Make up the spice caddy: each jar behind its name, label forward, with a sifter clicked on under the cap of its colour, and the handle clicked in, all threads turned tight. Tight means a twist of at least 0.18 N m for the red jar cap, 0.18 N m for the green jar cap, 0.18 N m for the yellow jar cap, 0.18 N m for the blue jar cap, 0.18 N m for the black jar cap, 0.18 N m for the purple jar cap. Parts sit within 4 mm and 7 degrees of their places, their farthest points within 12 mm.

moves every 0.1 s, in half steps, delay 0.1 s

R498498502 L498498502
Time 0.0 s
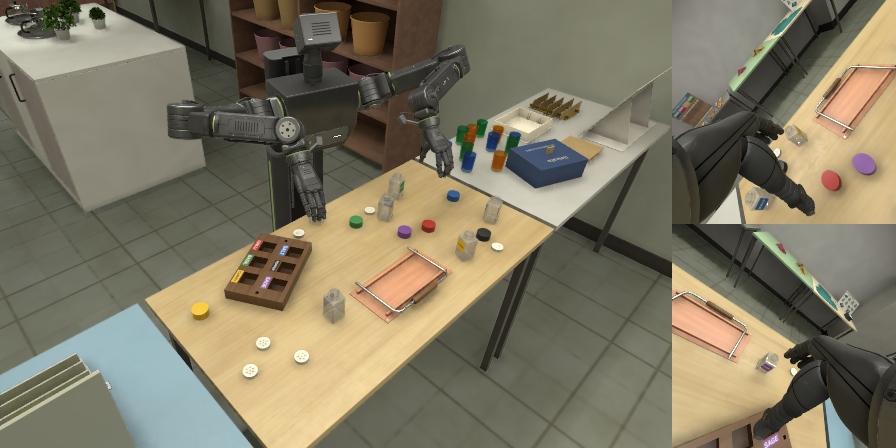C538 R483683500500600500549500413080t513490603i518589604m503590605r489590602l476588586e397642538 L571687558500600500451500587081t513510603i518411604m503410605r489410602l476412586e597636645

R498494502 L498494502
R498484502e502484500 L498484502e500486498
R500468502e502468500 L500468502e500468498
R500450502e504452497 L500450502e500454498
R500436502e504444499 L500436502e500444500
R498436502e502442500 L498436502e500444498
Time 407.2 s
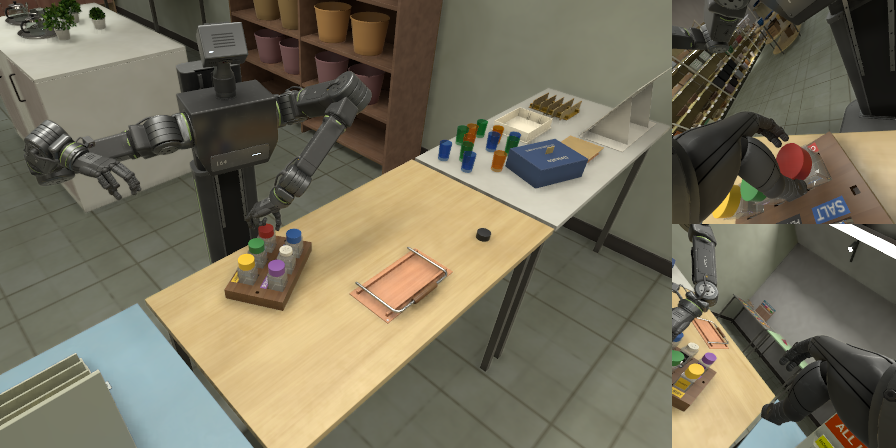C538 R376655474547587482581450469054t512506604i520573605m505573605r492534555l482533550e300673533 L447716522500600500599500488054t513494604i520427605m505428605r492466556l482467550e507629564

R501434504e501440496 L500436502e500442502
R502440502e500442498 L500442502e500446500
R502454502e498450502 L500456502e499452496
Le499470494
R501488504
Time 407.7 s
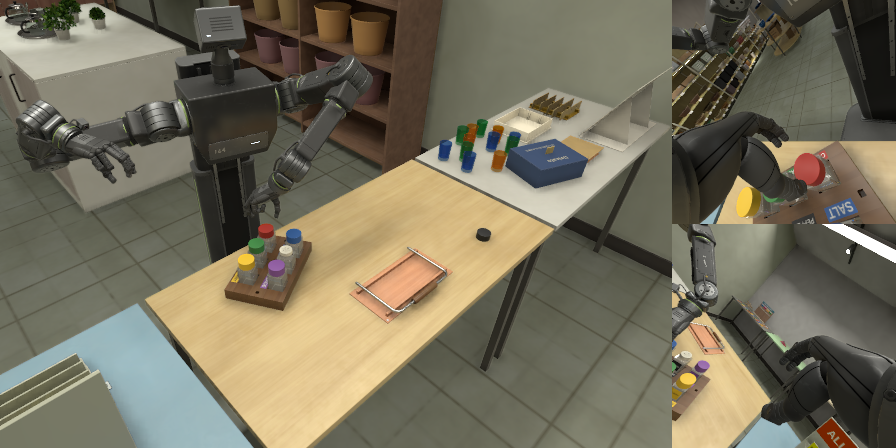C538 R377644474547587482581450469054t512506604i520573605m505573605r492534555l482533550e300662533 L447705522500600500599500488054t513494604i520427605m505428605r492466556l482467550e507619564

hold
hold
hold
B504499500
B512496500
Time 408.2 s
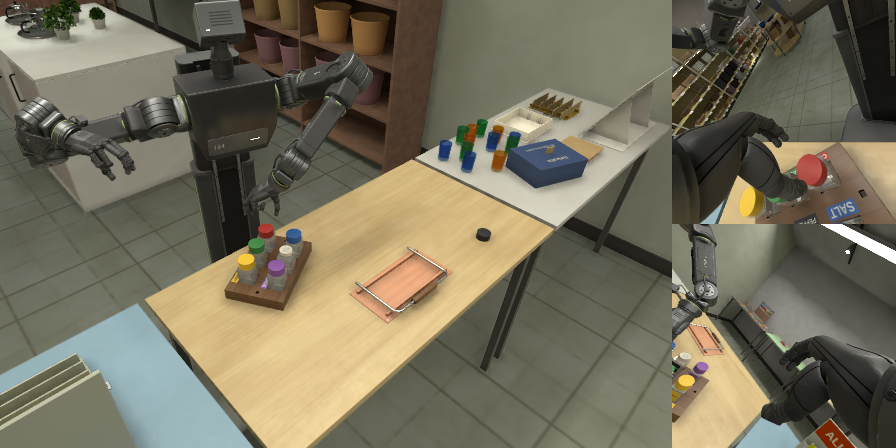C538 R377643474547587482581450469054t512506604i520573605m505573605r492534555l482533550e300662533 L447705521500600500599500488054t513494604i520427605m505428605r492466556l482467550e507619563

L502498500 B523492500
B534488500
B543485499
B550483499
B554482500
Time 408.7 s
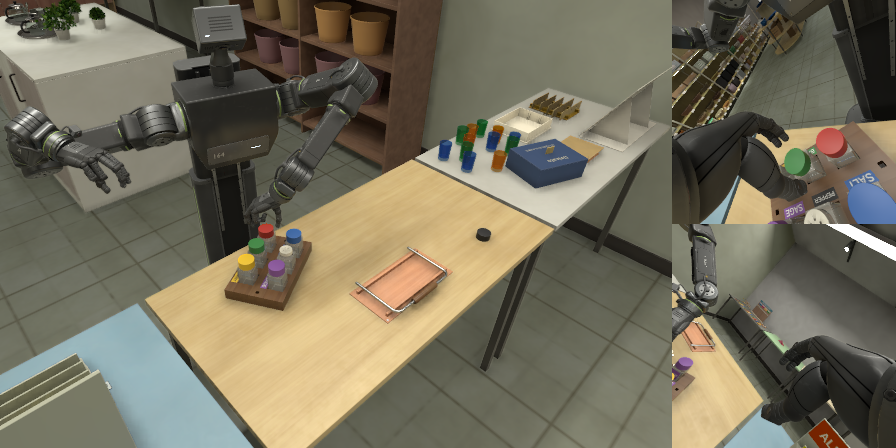C538 R380643455547587482581450468054t512506604i520573605m505573605r492534555l482533550e304662514 L450705502500600500599500488054t513494604i520427605m505428605r492466556l482467550e510619544

B556482500
B555482499
L501498506 B552482499
B547484500
B540487500
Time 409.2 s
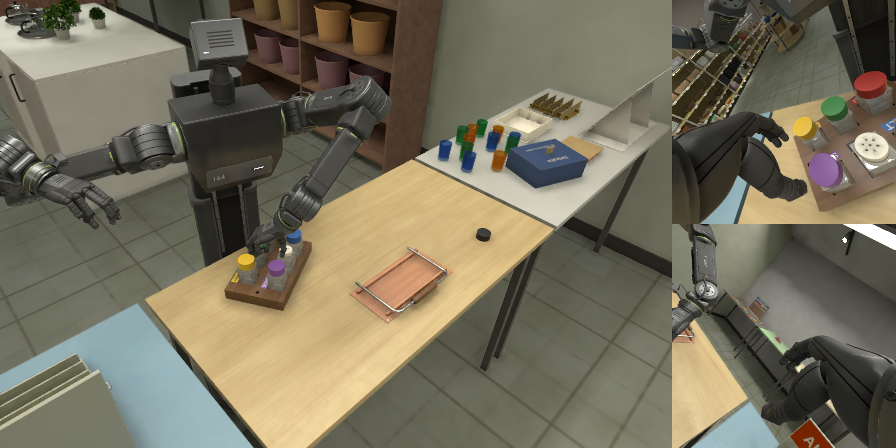C538 R385644423547587482581450468054t512506604i520573605m505573605r492534555l482533550e309662485 L456705470500600500599500488054t513494604i520427605m505428605r492466556l482467550e516618515

B531490500
B520493500
B509497500
hold
hold
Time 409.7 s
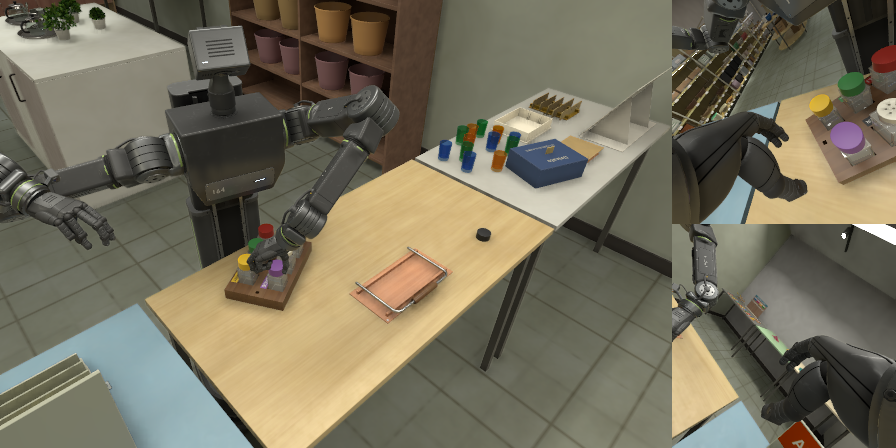C538 R387643416547587482581450468054t512506604i520573605m505573605r492534555l482533550e311662475 L458705463500600500599500488054t513494604i520427605m505428605r492466556l482467550e518618505

hold
hold
hold
hold
hold
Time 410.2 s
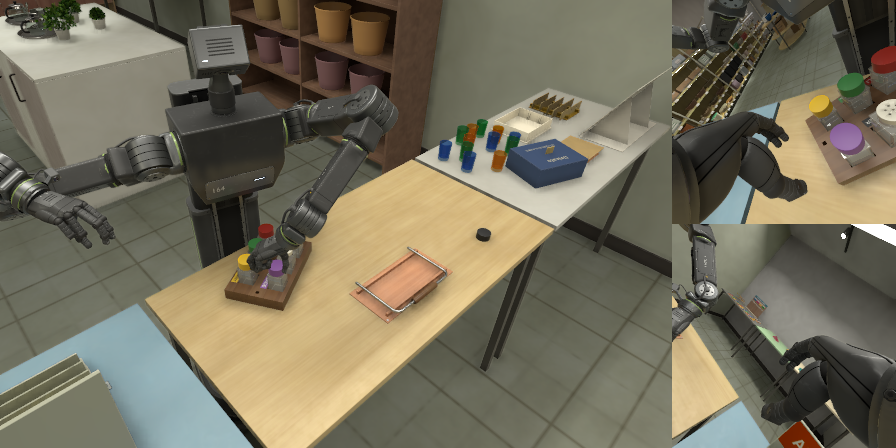C538 R387643415547587482581450468054t512506604i520573605m505573605r492534555l482533550e311662475 L458705462500600500599500488054t513494604i520427605m505428605r492466556l482467550e518619505

hold
hold
hold
L505490505500498500500t500501500i500498500m500498500
L514484510500494500500t500502500i500497500m500497500
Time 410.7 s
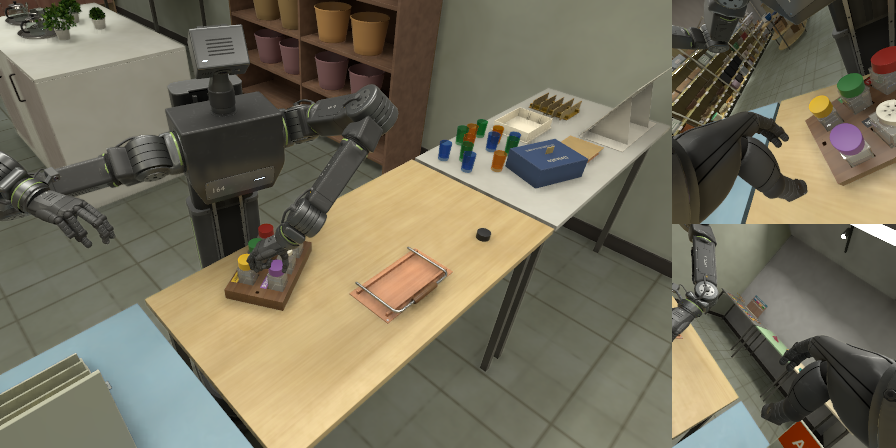C538 R387643416547587482581450468054t512506604i520573605m505573605r492534555l482533550e311662475 L458704463500600500599500488056t513495604i520426605m505427605r492466556l482467550e518618505

L536486520500486500500
L560494532500476500500
L592506549500464500500
L614514561500454500500e583502603
L630518569500448500500e597522627
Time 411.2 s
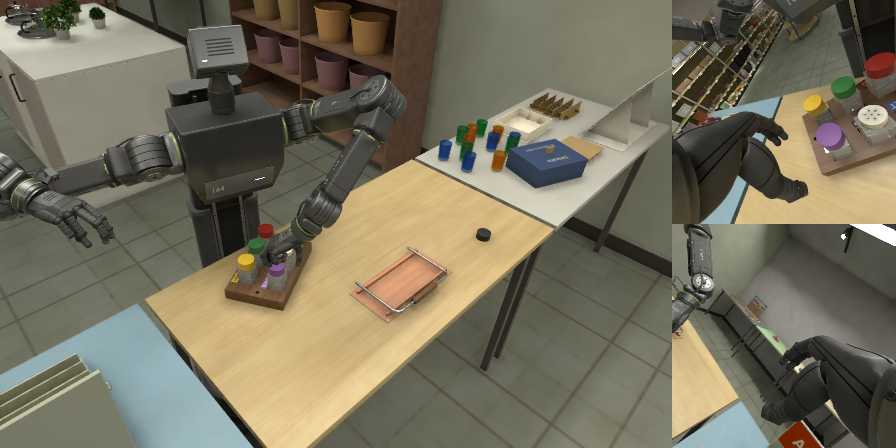C538 R387643416547587482581450468054t512506604i520573605m505573605r492534555l482533550e311662475 L470704469500600500600500506059t513496604i520425605m505425605r492466556l482467550e527616517

L636520572500446500500e600542647
L639522573500444500500e593556663
L639524573500444500500e581576677
L639524573500442500500e565598690
L641524575502442500500e544616693
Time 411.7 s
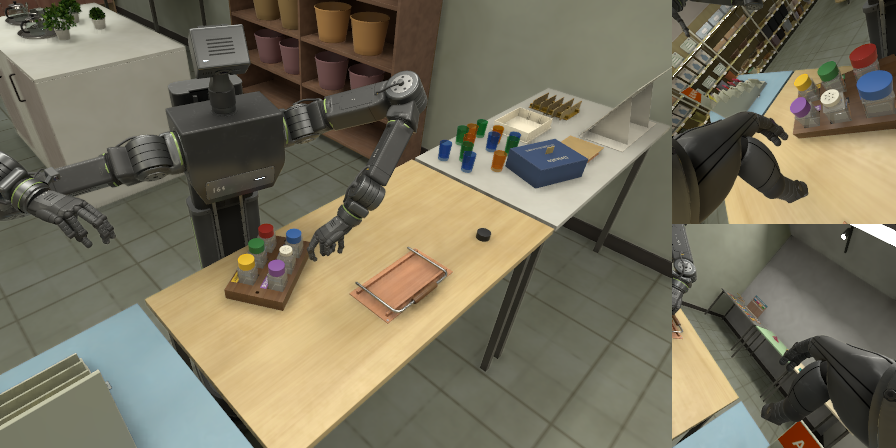C538 R387643416547587482581450468054t512506604i520573605m505573605r492534555l482533550e311662475 L498708483499600499590501543059t513496604i520425605m505425605r492466556l482467550e545628550

L641524575502442498500e519630692
L643524575502442498500e494634678
L643526575502442498500e473622659
L645526574502442498500e460600635
L645526574502442498500e456572611
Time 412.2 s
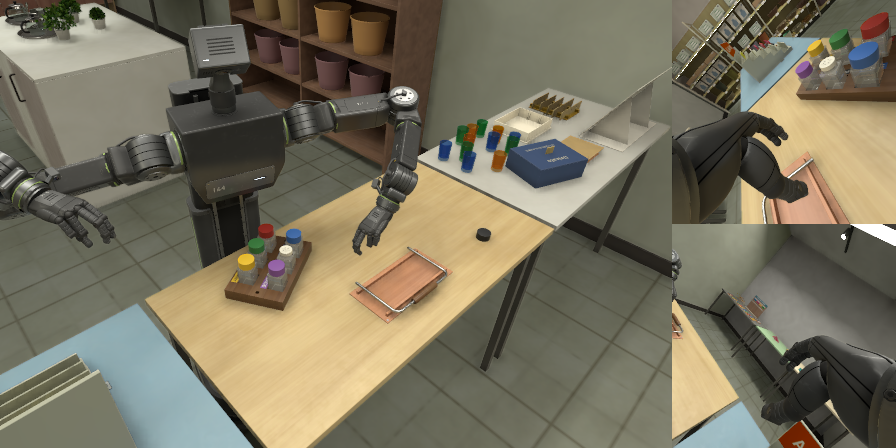C538 R387643416547587482581450468054t512506604i520573605m505573605r492534555l482533550e311662475 L528713499499600499564501577059t513496604i520425605m505425605r492466556l482467550e545652585

L645524576502442498500e457542591
L645524578504442497500
L647524578504440497500
L647522576502440498500
L645522576502442498500
